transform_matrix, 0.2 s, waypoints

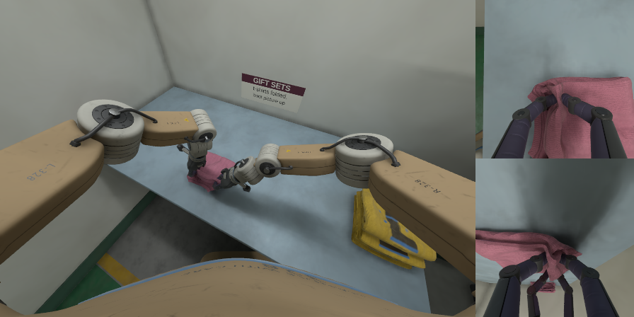R 425 88 35, 28 55 -79, -89 45 0, 5, tips 0 -14 144, 0 7 146. L 475 187 36, 14 28 -95, 90 -44 0, 1, tips 0 16 144, 0 -2 144. Base. Head 0 52. Camera 94 0 623, 61 0 -79, 0 -100 0
right matrix: -0.353 -0.893 0.278 0.425 -0.707 0.450 0.546 0.088 -0.613 -0.004 -0.790 0.035; gripper: 0.005; thumb: 0.000 -0.014 0.144; index: 0.000 0.007 0.146
left matrix: 0.421 0.896 0.140 0.475 0.852 -0.444 0.276 0.187 0.310 0.003 -0.951 0.036; gripper: 0.001; thumb: 0.000 0.016 0.144; index: 0.000 -0.002 0.144
base: 0.000 0.000 0.000
head: 0.002 0.908

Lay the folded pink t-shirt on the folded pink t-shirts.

right matrix: -0.354 -0.893 0.277 0.427 -0.707 0.450 0.546 0.087 -0.612 -0.003 -0.791 0.044; gripper: 0.000; thumb: 0.000 0.008 0.133; index: 0.000 -0.028 0.122
left matrix: 0.421 0.896 0.139 0.476 0.853 -0.444 0.276 0.187 0.309 0.002 -0.951 0.045; gripper: 0.000; thumb: 0.000 -0.004 0.134; index: 0.000 0.028 0.123
